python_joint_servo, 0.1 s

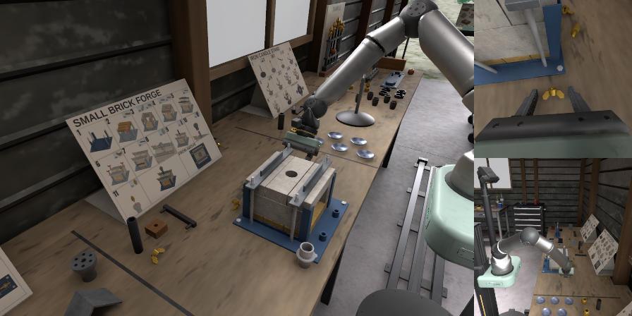R joints 42 55 43 111 0 28 -98, 523 59 16, 4 57 -82, 100 -8 0, 61. Torso joints 516. Base. Camera 246 837 556, 45 -72 -52, -85 -53 0
arm.servo_j([0.735, 0.966, 0.759, 1.931, 0.005, 0.496, -1.711])
arm.gripper.move(0.061)
torso.move(0.516)
base.move(0.000, 0.000, 0.000)

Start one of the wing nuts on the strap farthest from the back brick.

arm.servo_j([0.735, 0.966, 0.759, 1.930, 0.005, 0.496, -1.711])
arm.gripper.move(0.051)
